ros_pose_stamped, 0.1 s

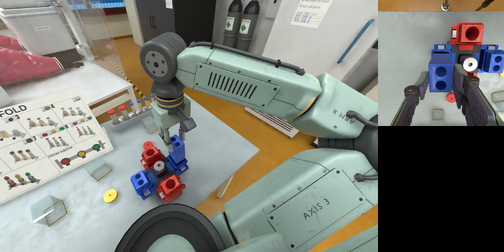R 497 -59 215, 1 0 -100, -34 94 0, 38. Base. Head -17 46. Camera 233 -24 549, 67 -20 -72, -29 -96 0
pose: {position: {x: 0.4974, y: -0.0593, z: 0.2146}, orientation: {x: -0.173, y: 0.985, z: -0.001, w: 0.003}}
gripper: {position: 0.0382}
base: {forward: 0.0000, left: 0.0000, turn_left: 0.000}
head: {pan: -0.298, tilt: 0.801}

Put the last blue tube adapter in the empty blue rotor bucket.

pose: {position: {x: 0.4974, y: -0.0593, z: 0.2070}, orientation: {x: -0.173, y: 0.985, z: 0.000, w: 0.002}}
gripper: {position: 0.0001}
base: {forward: -0.0001, left: 0.0002, turn_left: 0.000}
head: {pan: -0.297, tilt: 0.801}
